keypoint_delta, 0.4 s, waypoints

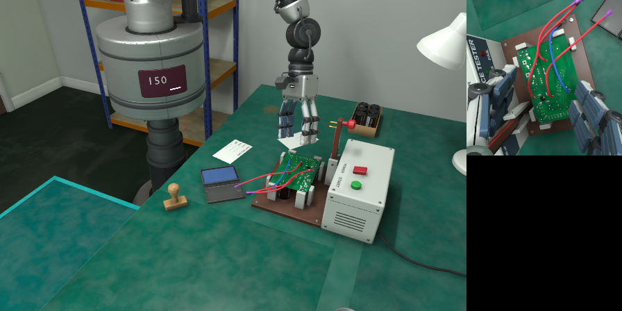R 172 513 822, -1 94 -33, -55 27 79, 74. Camera 695, 0 58 82, 100 0 0

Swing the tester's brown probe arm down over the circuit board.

R500457508514502519590498512
